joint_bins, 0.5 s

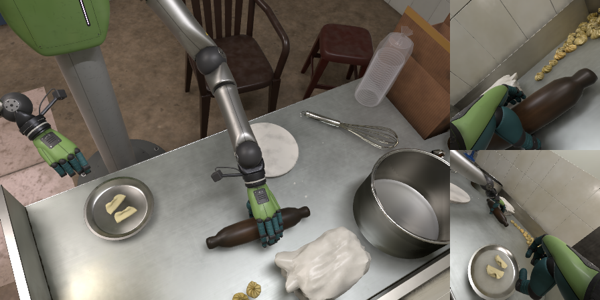R joints 67 50 -96 129 7 -55 75, 473 -65 163, 32 17 -93, 81 46 36, 13, tips 17 27 106, 17 67 107, 6 43 74, -10 40 66, -22 39 60. L joints 41 28 -33 53 37 -28 5, 754 342 30, 32 -2 -95, -95 5 -32, 87, tips 15 5 124, 21 -97 126, 4 -97 125, -12 -98 122, -28 -98 105. Camera 1025 75 978, -49 25 -83, 38 92 5

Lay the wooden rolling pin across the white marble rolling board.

128 128 128 128 128 128 128 35 128 128 128 128 128 128 128 128 128 128 128 128 128 128 128 128 128 128 129 128 128 128 145 128 114 128 128 141 128 128 142 128 128 142 128 129 142 131
